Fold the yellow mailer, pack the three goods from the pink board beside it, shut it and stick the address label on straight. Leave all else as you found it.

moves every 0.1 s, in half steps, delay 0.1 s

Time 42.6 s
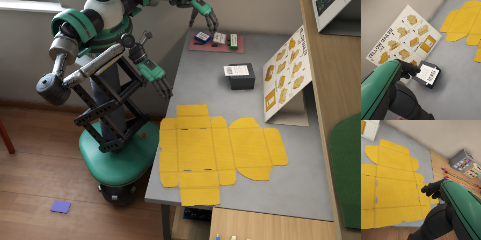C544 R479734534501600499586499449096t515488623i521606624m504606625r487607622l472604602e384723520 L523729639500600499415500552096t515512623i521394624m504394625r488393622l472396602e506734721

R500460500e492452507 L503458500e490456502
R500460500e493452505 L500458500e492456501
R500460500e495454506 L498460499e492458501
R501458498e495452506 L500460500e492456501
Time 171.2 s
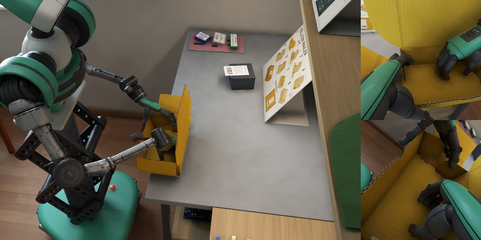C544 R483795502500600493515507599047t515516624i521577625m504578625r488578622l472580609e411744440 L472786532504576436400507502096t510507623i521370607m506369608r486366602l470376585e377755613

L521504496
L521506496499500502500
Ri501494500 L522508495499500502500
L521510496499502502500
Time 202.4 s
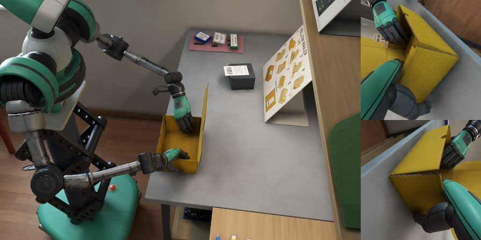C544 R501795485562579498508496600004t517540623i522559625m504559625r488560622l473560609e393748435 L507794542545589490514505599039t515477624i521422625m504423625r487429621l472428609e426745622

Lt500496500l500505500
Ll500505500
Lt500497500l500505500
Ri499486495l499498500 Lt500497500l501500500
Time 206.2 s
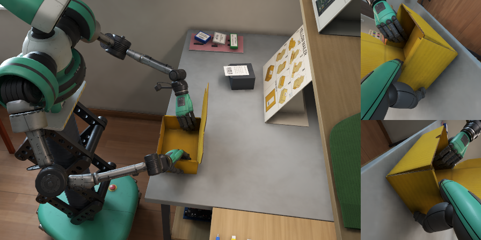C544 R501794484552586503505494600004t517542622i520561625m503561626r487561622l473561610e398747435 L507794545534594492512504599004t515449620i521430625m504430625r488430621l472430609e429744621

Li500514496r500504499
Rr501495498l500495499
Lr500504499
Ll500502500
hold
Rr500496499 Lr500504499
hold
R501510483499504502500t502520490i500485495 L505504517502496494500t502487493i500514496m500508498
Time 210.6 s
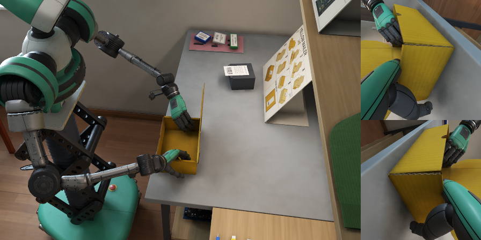C544 R501794484565576498508496600038t515521624i520574625m504574626r487575622l472576609e392748435 L508793543563577488513505599044t516480624i521422626m504421625r487422622l473422609e421745626

R499474494501496506500i501501500 L497478503503502503500m500504500
R501450496503496515500 L500454503503502512500i500502500
R497426500506500528500 L497428500500500526500
R489414504507502539500 L488416498501498537500
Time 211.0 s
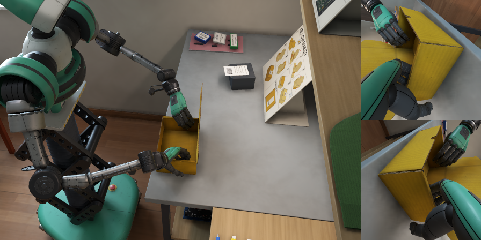C544 R500788483559581499507496600040t515519624i521574625m504574626r487575622l473577609e393747433 L507787543557581489513504599040t515481624i521425626m504426625r487425622l473423609e422743628

R482402506510502549500 L483400496500496548500
R479400507511502553500 L478400498500496554500
R485430503507502539500 L486430499500498538500
L493472499
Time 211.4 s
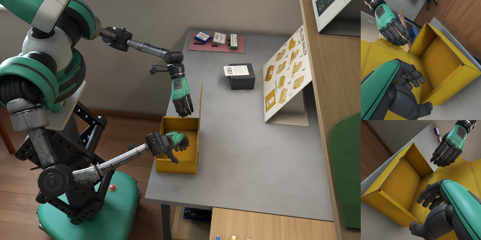C544 R496769484530595504511492599040t515519624i521575625m504574626r487575622l473577609e404740431 L502769543528595490509507599040t515481624i521425626m504426625r487425622l473423609e431737627

hold
hold
hold
hold
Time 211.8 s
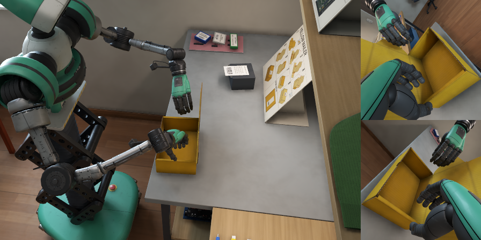C544 R495768484526596504511492599040t515519624i521575625m504574626r487575622l473577609e406739431 L501767543525596490509507599040t515481624i521425626m504426625r487425622l473423609e434736626

R500500500
R499500502
L500498500
hold
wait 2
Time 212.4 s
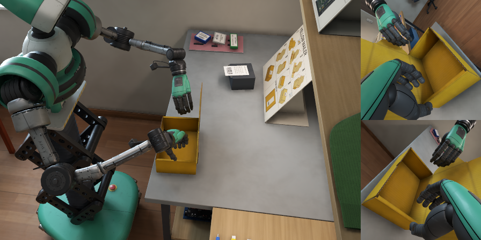C544 R495768484526596504511492599040t515519624i521575625m504574626r487575622l473577609e406739431 L502767543525596490509507599040t515481624i521425626m504426625r487425622l473423609e434736626

R464476520496518515500 L484502552486478499500t500503500i500497500m500497500r500497500l500497500
R429454538489534530500 L467502605473460496500t500509500i500492500m500491500r500492500l501494500
R415452542485540532500 L457500627471454495500t500514500i500487500m500486500r500487500l500489500e368448617
R424472531486538524500 L461498610477458497500t500517500i500484500m500483500r500484500l500488499e390432592
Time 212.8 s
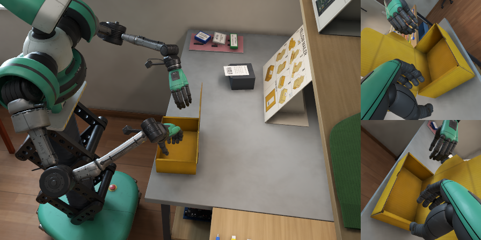C544 R486763488514599497526499596040t515519624i521575625m504574626r487575622l473577609e405738429 L498767555528594484492519598051t515486625i521420626m504420625r487420622l473419609e423735636

R435488520488538521500 L469500596480462499500t500513500i500487500m500487500r500487500l500490498
R443504508488538518500e484508497 L474500584483464502500l500494498e408448547
R443520501483540517500 L475502582486464502500l499495498e399490517
R443534498480542515500 L472502586488464503500e391520492
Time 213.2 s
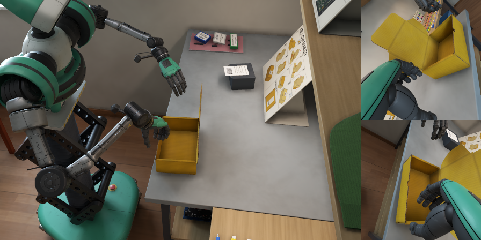C544 R473761491498599486550513586040t515519624i521575625m504574626r487575622l473577609e403738428 L492767574533592479466532589081t515501625i521405626m504405625r487405622l473406607e403722651

R438546494480548512500 L467500602486460502500
R430570485481554508500 L462502621483452502500
R424594473480560502500 L455504636482444501500
R429610461481558495500 L452504643480440502500
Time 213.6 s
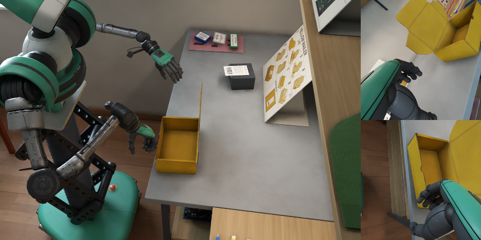C544 R459772489484596476575527560040t515519624i521575625m504574626r487575622l473577609e395740427 L486767596539590480442541570082t515502625i521405626m504405625r487404622l472403606e379726647

R431618455483556489500 L450502645480438502500
R431620452484554485500 L453502645482438501500e413522423
R426618451488552477500 L459502618484448500500e440524431
R421612452491550470500 L476502565
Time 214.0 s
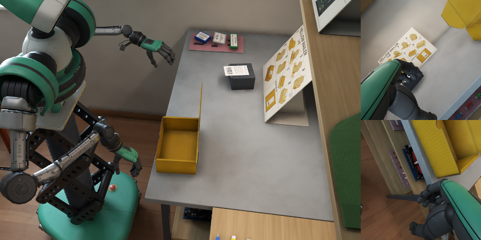C544 R444795480481594473594526523040t515519624i521575625m504574626r487575622l473577609e376740424 L478767624546588485419548534082t515502625i521405626m504405625r487404622l472403606e356730634

R411594457496546463500 L492502522497490500500
R402564465504542463500
R393538473514536457500
R383520480523530452500e427422480
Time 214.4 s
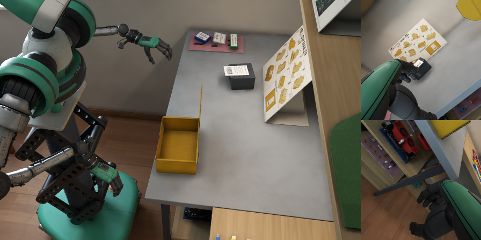C544 R427812472496597477600502492040t515519624i521575625m504575626r487575622l473577609e356734423 L476768630547587486417549526082t515502625i521405626m504405625r487404622l472403606e353732629

R394510489525520456500
R440504495517510475500
R483502499
hold
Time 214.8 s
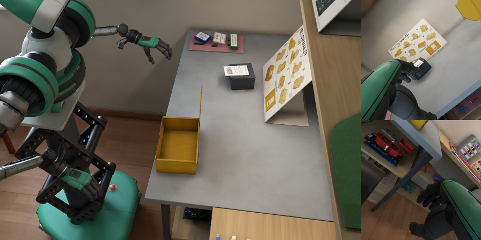C544 R410814471518598489596480478040t515519624i521575625m504575626r487575622l473577609e345722420 L476767630547587486417549526082t515502625i521405626m504405625r487404622l472403606e353732629

hold
hold
hold
L498498499
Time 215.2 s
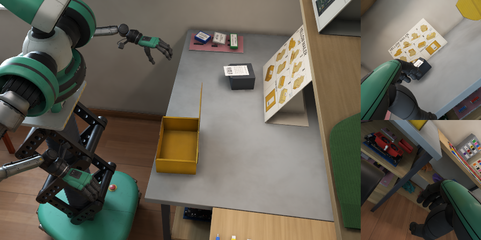C544 R411814471517598489596480478040t515519624i521575625m504575626r487575622l473577609e345722420 L476768630547587486417549526082t515502625i521405626m504405625r487404622l472403606e353732629

R501498498 L498498499
hold
hold
hold
B501502497
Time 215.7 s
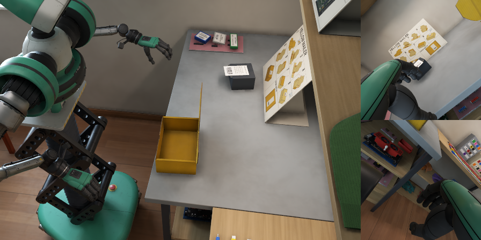C544 R411814471517598489596480478040t515519624i521575625m504575626r487575622l473577609e345722420 L476767629547587486417549526082t515502625i521405626m504405625r487404622l472403606e352732629

B506511487
B514523472
L505502507 B523536457
B530545445
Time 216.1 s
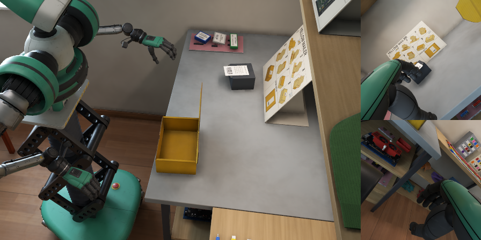C544 R411814474517598489594480473040t515519624i521575625m504574626r487574622l473577609e344722425 L484766628547587485419549531082t515502625i521405626m504405625r487404622l472403606e359732633

B534551438
B535553435
B533551438
L498498496 B530545444
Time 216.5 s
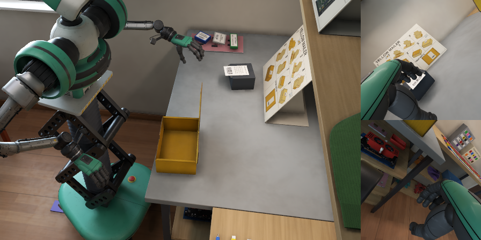C544 R419813488514598485588480458040t515519624i521575625m504575626r487575622l473577609e343722449 L517767629543587476425549544082t515502625i521405626m504405625r487404622l472403606e392732653

B524536455
B516524469
B507511486
hold
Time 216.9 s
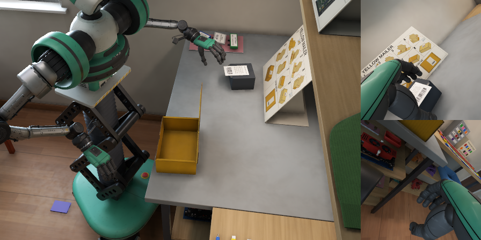C544 R425813496512598483583481448040t515519624i521575625m504575626r487575622l473577609e345722469 L539768624539588471430548553082t515502625i521405626m504405625r487404622l472403606e420732664

hold
hold
hold
hold
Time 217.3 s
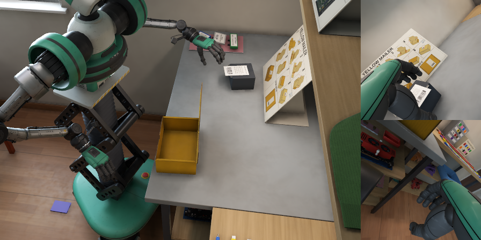C544 R423814495513598484583480448040t515519624i521575625m504574626r487575622l473577609e345722469 L537767623540587472430549553082t515502625i521405626m504405625r487404622l472403606e421732664

hold
hold
hold
hold
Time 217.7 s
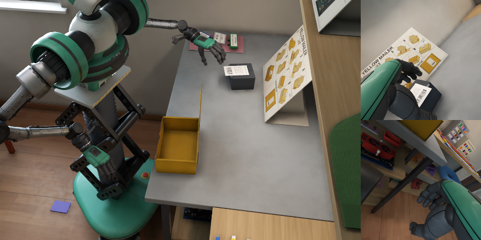C544 R424814496513598484583481448040t515519624i521575625m504575626r487575622l473577609e345722469 L538767624540587472430549553082t515502625i521405626m504405625r487404622l472403606e421732664

hold
L497502552498476509500e478504485
L494504603496454517500e464518466
L489504632497440523500e464522461
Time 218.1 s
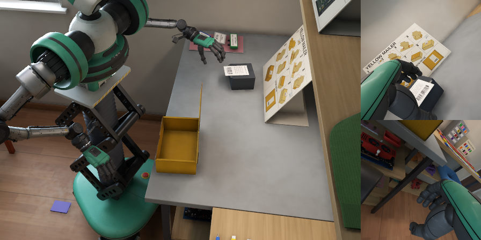C544 R424814496513598484583481448040t515519624i521575625m504575626r487575622l473577609e345722469 L537768630539589475424546545082t515502625i521405626m504405625r487404622l472403606e420732663

L490504631497440523500e479514475
L492504632498438522500
L493506633498438522500
L493506633498438522500
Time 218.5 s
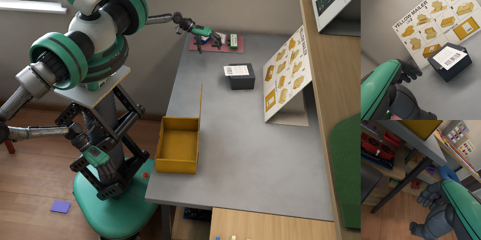C544 R424814496513598484583480448040t515519624i521575625m504574626r487574622l473577609e345722469 L536769657532594488406533508082t515502625i521405626m504405625r487404622l472403606e415735658

L493504633497440523500
L493502633497440523500
L495504634498438522500
L495504634500438523500
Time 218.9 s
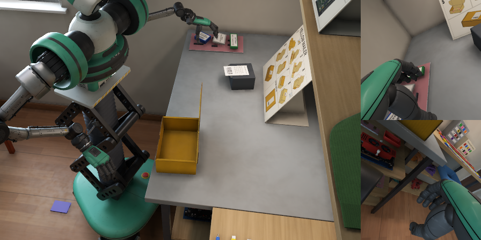C544 R424814496513598484583480448040t515519624i521575625m504575626r487575622l473577609e345722469 L534771684520598496407517468082t515502625i521405626m504405625r487404622l472403606e419737658

L495504634498438524500
L496504636498438524500
L497504626498442522500
L499500581500462513500
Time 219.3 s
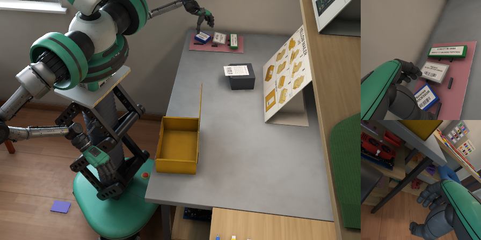C544 R424814496513598484583480448040t515519624i521575625m504575626r487575622l473577609e345722469 L532772711504600499427502432082t515502625i521405626m504405625r487404622l472403606e432737664

L499498533
hold
hold
hold
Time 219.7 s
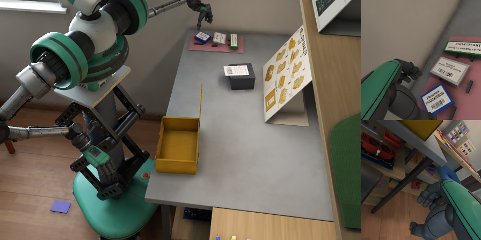C544 R424814496513598484583480448040t515519624i521575625m504575626r487574622l473577609e345722469 L532772718500600500435500424082t515502625i521405626m504405625r487404622l472403606e439735666

hold
hold
L502502501
hold
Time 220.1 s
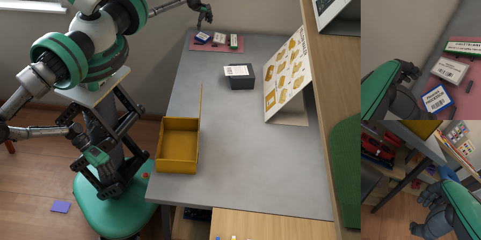C544 R424814496513598484583480448040t515519624i521575625m504575626r487574622l473577609e345722469 L532772718500600500435500424082t515502625i521405626m504405625r487404622l472403606e439735666

hold
hold
L497536500500498500500e497502497
L493570502500494500500
L492582504
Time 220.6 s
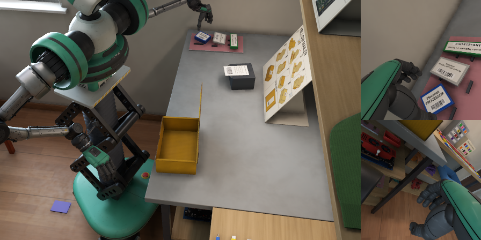C544 R424814496513598484583480448040t515519624i521575625m504575626r487575622l473577609e345722469 L532774718500600500435500424082t515502625i521405626m504405625r487404622l472403606e439735666

L497566503
L500548500
L498536499
L500520500
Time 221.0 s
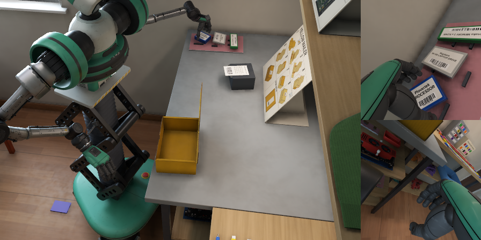C544 R424814496513598484583480448040t515519624i521575625m504575626r487575622l473577609e345722469 L531789719500600500437500422082t515502625i521405626m504405625r487404622l472403606e439738664

hold
hold
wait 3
L498498499
hold
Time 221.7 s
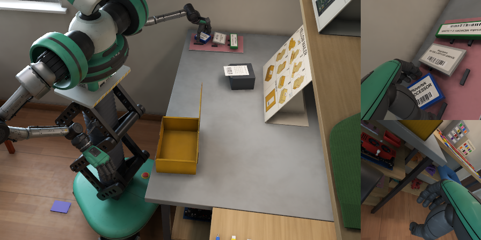C544 R424814496513598484583480448040t515519624i521575625m504574626r487575622l473577609e345722469 L531791719500600500437500422082t515502625i521405626m504405625r487404622l472403606e439739663

L498498499
L500498500
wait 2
Lt500495500i500504500m500506500r500505500l500503501
Lt500490500i500510500m500511500r500511500l501507503
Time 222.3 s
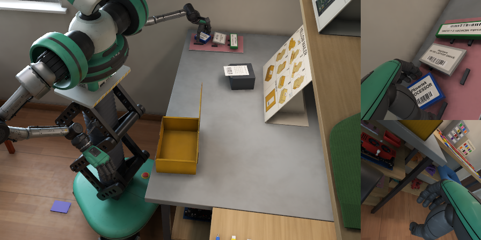C544 R424814496513598484583480448040t515519624i521575625m504575626r487575622l473577609e345722469 L531791719500600500437500422082t515501625i521405626m504405625r487404622l472404606e439739663

Lt500489500i500511500m500512500r500512500l501508503
Lt500489500i500510500m500512500r500512500l500511502
Lt500490500i500511500m500512500r500512500l500512501
Lt500490500i500510500m500505500r500505500l500510499
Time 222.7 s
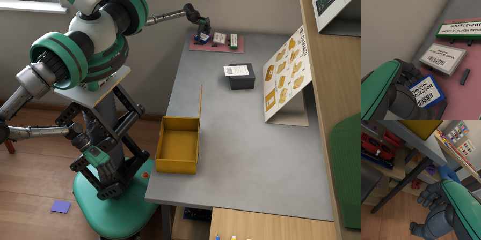C544 R424814496513598484583480448040t515519624i521575625m504575626r487575622l473577609e345722469 L531791719500600500437500422056t515489625i521417626m504419625r487419622l473416610e439739663

Lt500497500i500500499m500499500r500501500l500503499
Lt500489499i500501499m500499499r501501500
Lt500483498i500505499m500502499
Lt500483498i500507500m500504499
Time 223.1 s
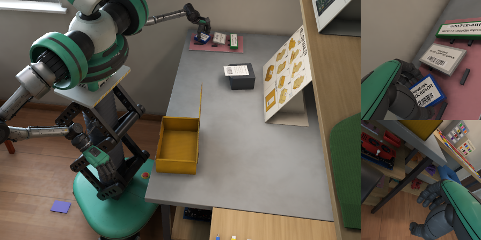C544 R424814496513598484583480448040t515519624i521575625m504575626r487575622l473577609e345722469 L531791719500600500437500422054t516488625i521418625m504419625r487421622l473421609e439739663

L500484500t499482497i500511499m500508499r500503499l500502500
L500456500l500503500
L501424498
L501402498
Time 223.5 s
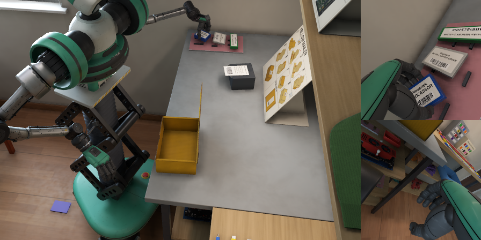C544 R424814496513598484583480448040t515519624i521575625m504575626r487575622l473577609e345722469 L531786719500600500437500422053t516488624i521420625m504420625r487422622l473423609e439738664

L499418469491514498500
L500464418475540496500
L496506377463558491500e460506486
L493518361460566489500
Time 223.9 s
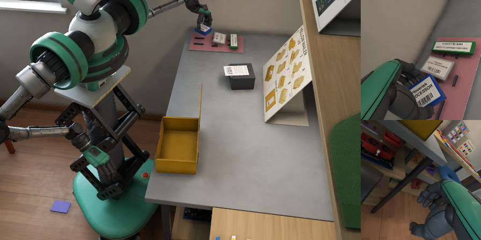C544 R424814496513598484583481448040t515519624i521575625m504575626r487575622l473577609e345722469 L531773708501599490425494434053t516488624i521420625m504420625r487422621l473424609e436736665

L492516360462566487500
L490514359463566486500
L486514358463564483500
L479512357462566480500
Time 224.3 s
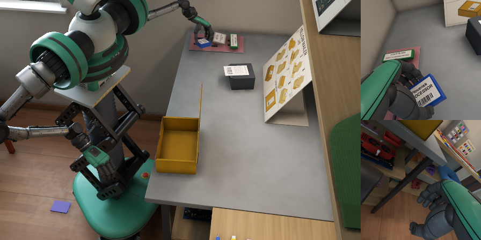C544 R424814496513598484583480448040t515519624i521575625m504575626r487575622l473577609e345722469 L529776679500594465403491476053t515488624i521420625m504420625r487422621l473424609e429739661

L470510358465566480500
L464508356466564478500
L460508358469562478500
L460504358473558476500
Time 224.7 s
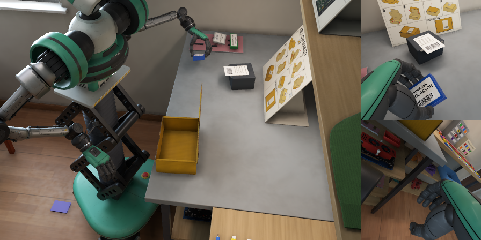C544 R424814496513598484583480448040t515519624i521575625m504575626r487575622l473577609e345722469 L522777650492584446402505521053t515488624i521420625m504420625r487422621l473424609e426744654

L460500358479556475500
L459496357482554475500e484514472
L460494355484552475500e484502487
L461494353489548476500e486500492
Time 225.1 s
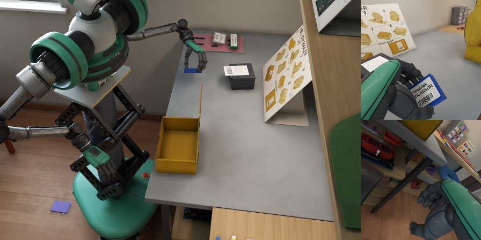C544 R424814496513598484583481448040t515519624i521575625m504575626r487575622l473577609e345722469 L513776622484578439420525554053t515488624i521420625m504420625r487422621l473424609e423748647

L462492352494544475500e492494507
L462488352500542474500e498496506
L465484352507540472500
L469480350510538472500
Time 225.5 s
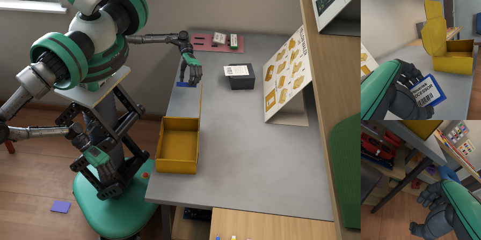C544 R424814496513598484583480448040t515519624i521575625m504575626r487574622l473577609e345722469 L505774593479580444445539574053t515488624i521420625m504421625r487422621l473424609e422747647

L475480349511534473500
L481480348514532476500
L486480348519532477500e591536476
L490478346523530478500e615542456
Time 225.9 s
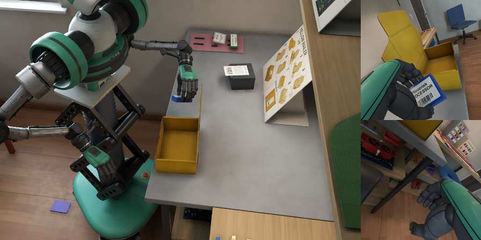C544 R424814496513598484583480448040t515519624i521575625m504575626r487575622l473577609e345722469 L500771563482588457472538588053t515488624i521420625m504421625r487422621l473424609e430751646

L492474344529530477500e634540428
L493474343534528476500e645530399
L494474341539526477500e646516366
L494474341542524477500e637494338
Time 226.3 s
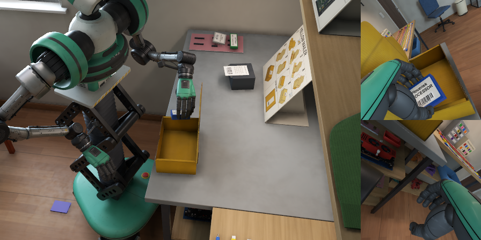C544 R424813496513598484583480448040t515519624i521575625m504575626r487575622l473577609e345722469 L498767534490597480497520598052t515488624i521420625m504421625r487422621l473424609e456758632

L496478374536518480500
L498486432520510488500
L498496480
hold
